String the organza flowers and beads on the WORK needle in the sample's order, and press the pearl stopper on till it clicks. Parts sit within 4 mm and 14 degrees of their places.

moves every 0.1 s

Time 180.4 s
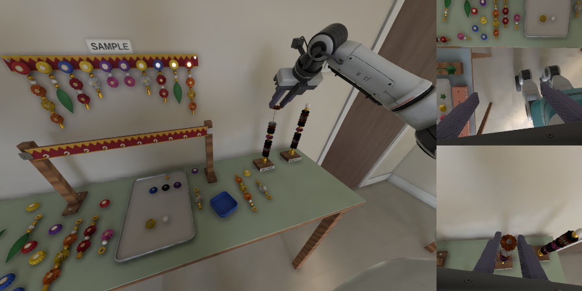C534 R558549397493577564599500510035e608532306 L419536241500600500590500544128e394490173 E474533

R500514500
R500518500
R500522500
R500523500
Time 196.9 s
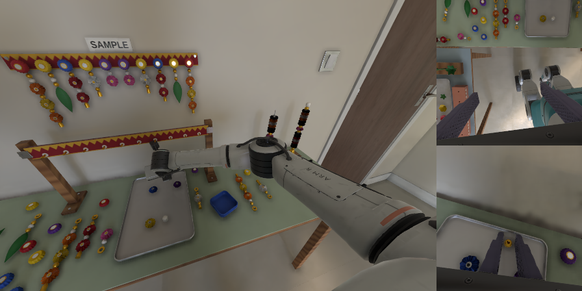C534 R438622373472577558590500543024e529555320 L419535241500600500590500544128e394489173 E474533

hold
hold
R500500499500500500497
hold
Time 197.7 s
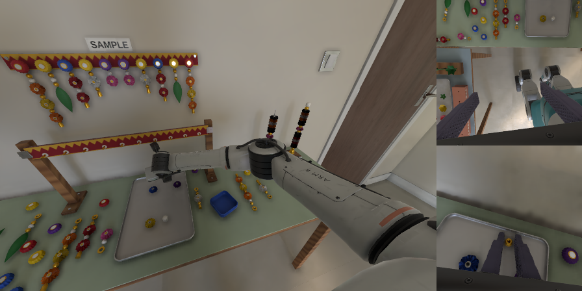C534 R438623373472577558590500543018e529555320 L419535241500600500590500544128e394489173 E474533

hold
R500500500500500500497
hold
R500500500500500500497
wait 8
R500492499
R501483497
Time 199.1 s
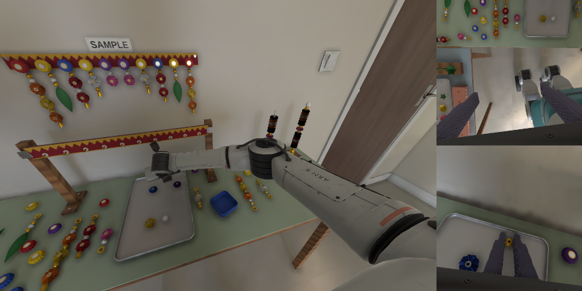C534 R439623373472577558590499543017e530555320 L419535241500600500590500544128e394489173 E474533

R506472489
R513464481
R524463479499501500500
R535466481499502500500
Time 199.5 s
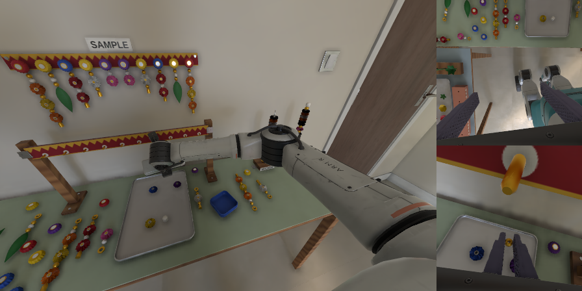C534 R444608366472577558590500543017e538547324 L419535241500600500590500544128e394489174 E474533

R541470487500503500500
R545473492500504500500
R547475495499504500500
R548475497499504499500
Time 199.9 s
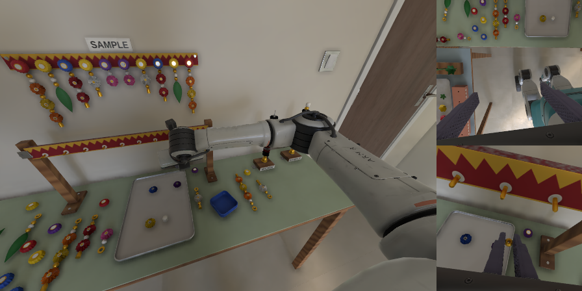C534 R461597361474576559592501540017e556540327 L419535241500600500590500544128e394489173 E474533

R548475500500505499500
R548475502500505499500
R548476503499505499500
R548475504499504500500
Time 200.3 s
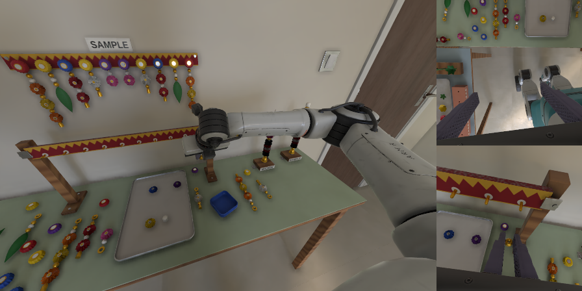C534 R485584362479577561594500533017e574535324 L419535241500600500590500544128e394489173 E474533

R547474506500504500500
R547474508500505499500
R546474510500505499500
R545474512500505500500
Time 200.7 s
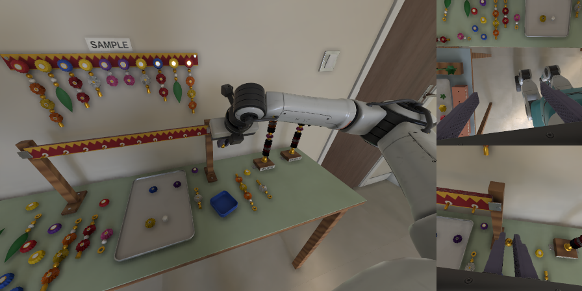C534 R503574364482576562596500528017e591532318 L419535241500600500590500544128e394489173 E474533

R545474514500505500500
R544473515500505499500
R542473517500504499500
R542474518500504500500
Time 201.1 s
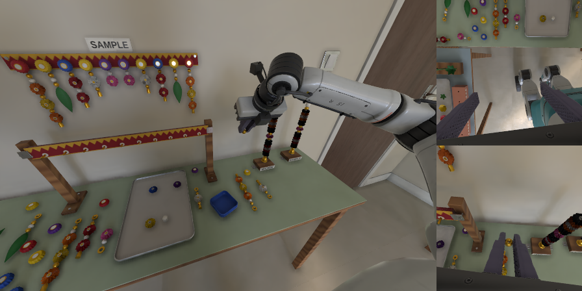C534 R525560372487577563598500520017e603531310 L419535241500600500590500544128e394489173 E474533

R542473520500505500500e515495487
R541474522500505500500e510494490
R539476525500504500500
R538480528500504499500
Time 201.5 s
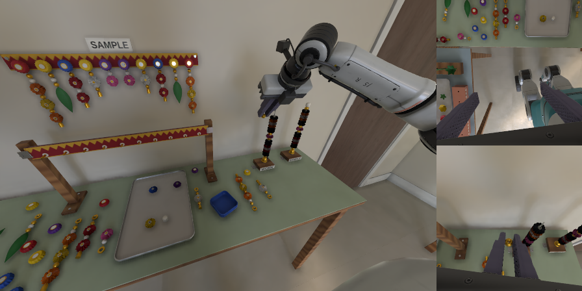C534 R543549382490577563599501514017e608529305 L419535241500600500590500544128e394490173 E474533

R537484533
R532490534501502500500
R523496528501502500500
R513500519
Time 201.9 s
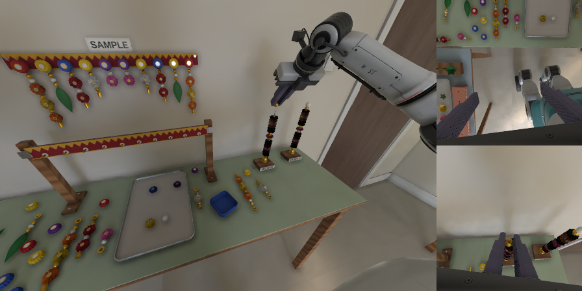C534 R557544395493577563599501511017e608529306 L419535241500600500590500544128e394489173 E474533

R505501509
R501501503
hold
hold
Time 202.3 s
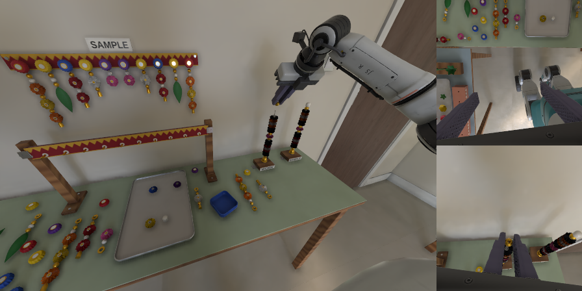C534 R558544398493577564599500511017e607529306 L419535241500600500590500544128e394489173 E474533

hold
hold
R500505499
R500510498
R500511499
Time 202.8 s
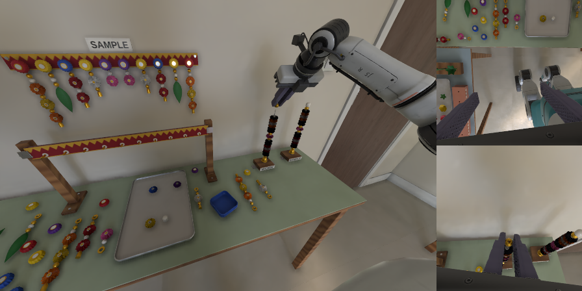C534 R558547397493577564599500510017e608530306 L419535241500600500590500544128e394489173 E474533

R500510500
R500512500
R501515500
R500514500
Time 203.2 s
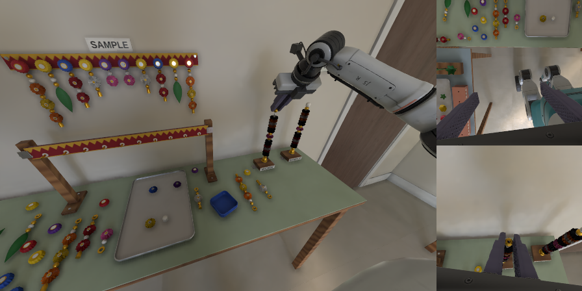C534 R558552398493576564599500510017e610532305 L419535241500600500590500544128e394489173 E474533

R500511499499500500511
R500506499
hold
R500501500500500500500
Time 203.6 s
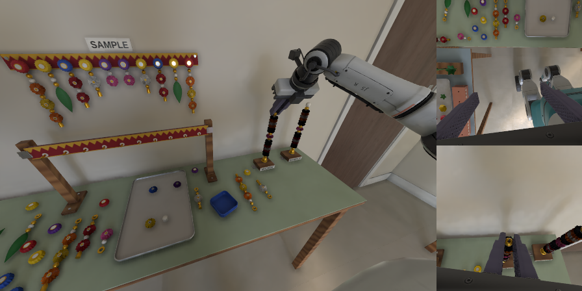C534 R558555397493577564599500510016e610533304 L419535241500600500590500544128e394489173 E474533

R500500500
hold
hold
hold
R501499491
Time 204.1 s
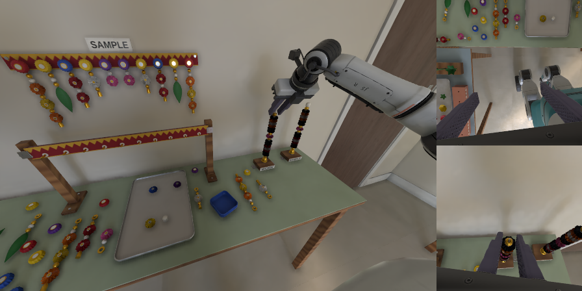C534 R558555397493577564599500510028e610533304 L419535241500600500590500544128e394489173 E474533

R502499481
R501499467
R497502457500499500500
R483509458499497500500
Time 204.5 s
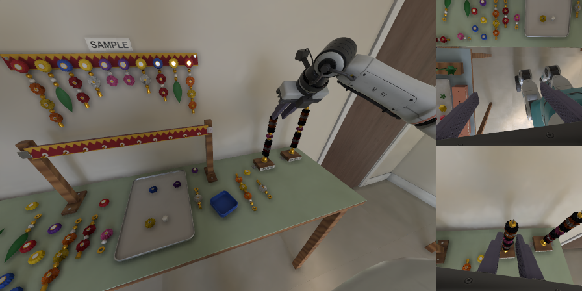C534 R558555384493576564599500511028e616535298 L419535241500600500590500544128e394489173 E474533

R469517465498494500500
R461523471497493500500
R458525475497493500500e492497509
R457525477497493499500e488496514
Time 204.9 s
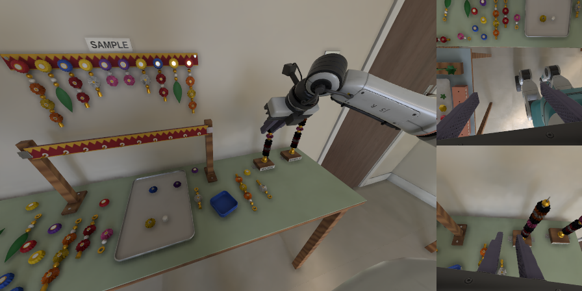C534 R542564370488578561598500520028e616535299 L419535241500600500590500544128e394489173 E474533

R456524478497493499500e485496517
R456525478497493500500
R457524478498493500500
R457524477498492500500
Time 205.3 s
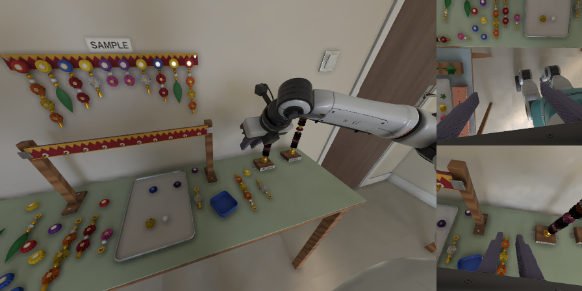C534 R525574361483580557596500529028e607534307 L419535241500600500590500544128e394490173 E474533

R457524478498492500500
R457524478498493499500
R457524478498493499500
R457524477498493500500e467502519
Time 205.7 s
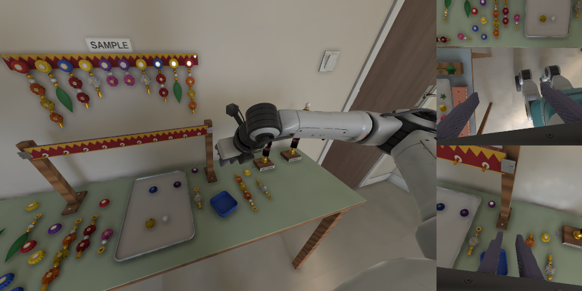C534 R504586350477582552591499540028e594536317 L419535241500600500590500544128e394489173 E474533

R457524478498493500500
R457524478498493499500
R457524477498493499500
R457524478498492500500
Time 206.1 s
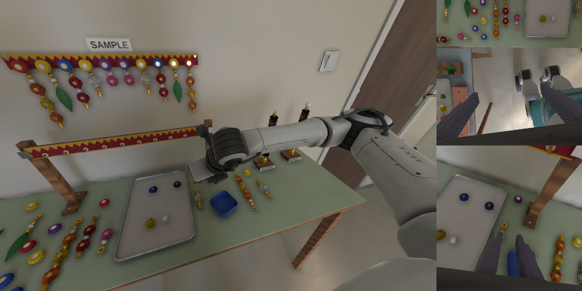C534 R487596341474584548587499549028e576538324 L419535241500600500590500544128e394489173 E474533

R457524478498492500500
R457524478498493499500
R457524478499493499500
R459523478499493500500
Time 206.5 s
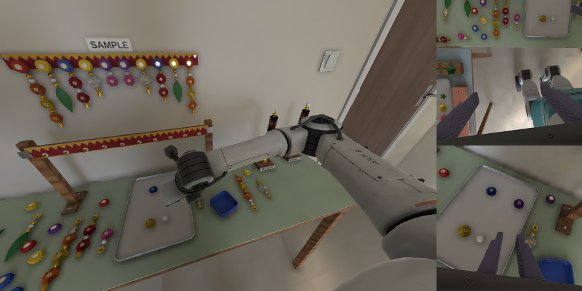C534 R468607331470586543581499558028e556544327 L419535241500600500590500544128e394489173 E474533

R461521479498493500500
R471516484498495499500
R481510490499497500500
R491505495
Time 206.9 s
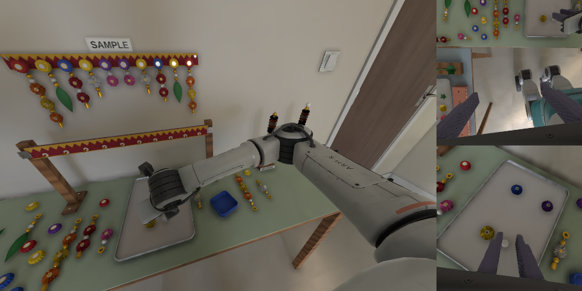C534 R452615323468587538576500565028e543548325 L419535241500600500590500544128e394489173 E474533

hold
hold
hold
R500506500
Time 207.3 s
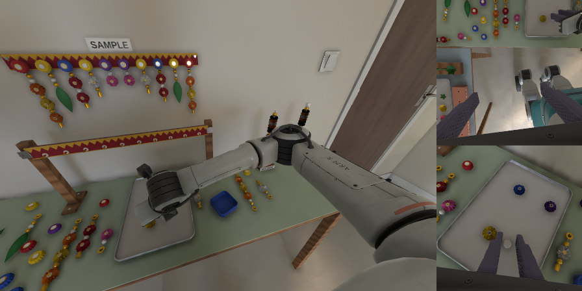C534 R452616322467587538576500565028e543548325 L419535241500600500590500544128e394489173 E474533

R500514499
R500518499
R500518500500500500473
R501512500
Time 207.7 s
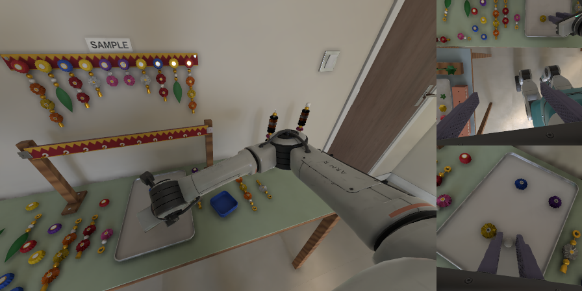C534 R452623322467587537576500565028e542552325 L419535241500600500590500544128e394490173 E474533

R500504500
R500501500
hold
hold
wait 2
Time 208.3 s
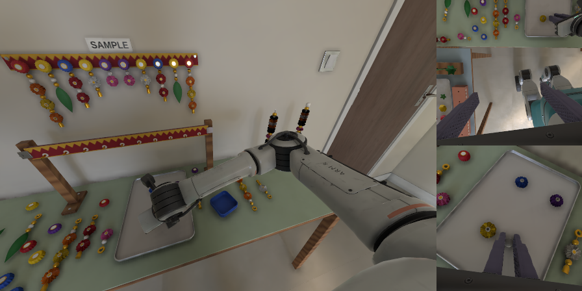C534 R451624322467587538576500565017e542553324 L419535241500600500590500544128e394490173 E474533

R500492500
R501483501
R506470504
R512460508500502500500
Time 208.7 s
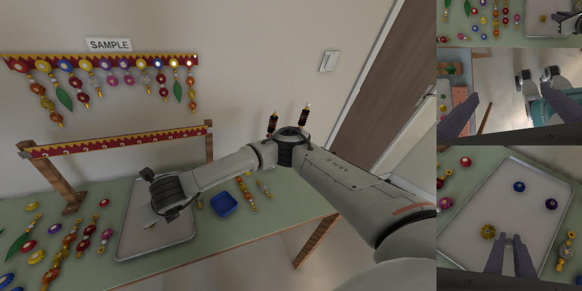C534 R452619323467587538576500565017e544548325 L419535241500600500590500544128e394489173 E474533

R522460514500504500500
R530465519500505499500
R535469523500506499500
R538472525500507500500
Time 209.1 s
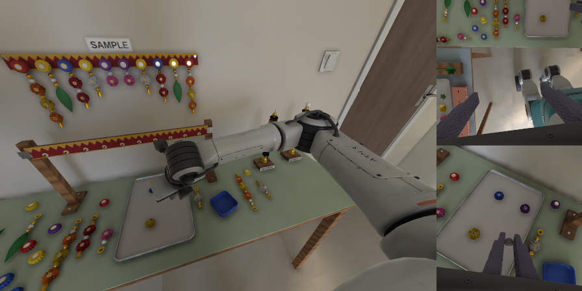C534 R465600331470587540580500559018e557539327 L419535241500600500590500544128e394490173 E474533

R539474525500507500500
R538475525500508500500
R538475525500508499500
R539475526500507499500
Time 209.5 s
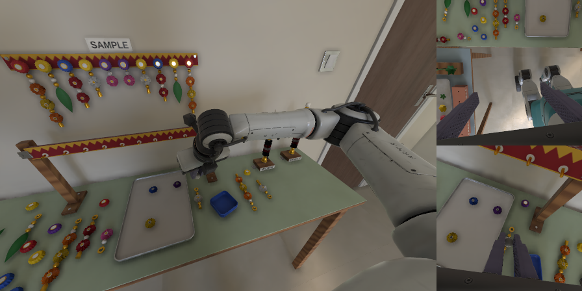C534 R480590341474587543586501551017e573535324 L419535241500600500590500544128e394490173 E474533

R539474526501507500500
R539475525501507500500
R538475525500507499500
R538474525500507499500
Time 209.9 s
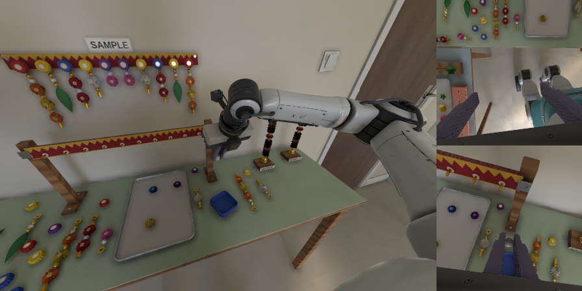C534 R499577354479587546591500541017e587532320 L419535241500600500590500544128e394490173 E474533

R539475525500507500500
R539475525500507500500
R539475525500507500500e518492488
R539474525500507499500
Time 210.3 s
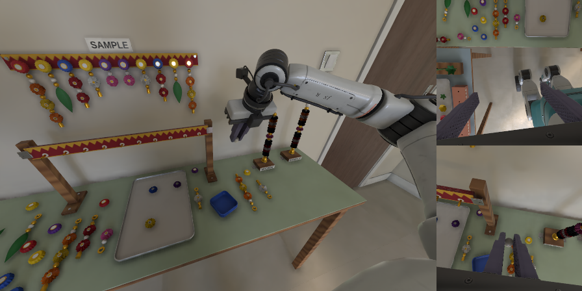C534 R517566365484587547595501531017e597529314 L419535241500600500590500544128e394490173 E474533

R539474526501507499500
R538475526501508500500
R538475526500508500500
R539475526500507499500
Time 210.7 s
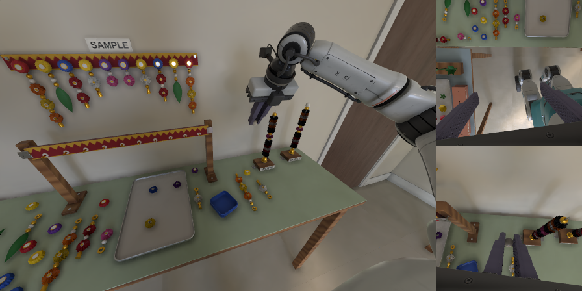C534 R534554376489587548598501520017e601527311 L419535241500600500590500544128e394490173 E474533

R539478527501506499500
R538481530501506500500
R536486532501505500500
R532490533501503499500
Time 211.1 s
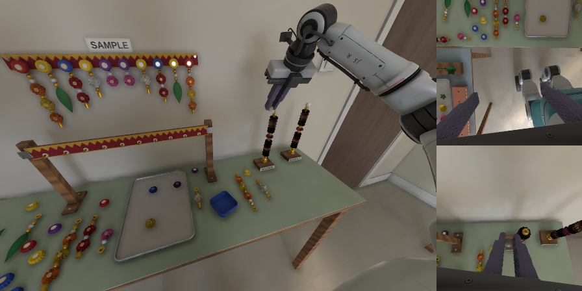C534 R551546389493587549599501512017e601526311 L419535241500600500590500544128e394490173 E474533

R524495526501502499500
R514499517
R506500509
hold
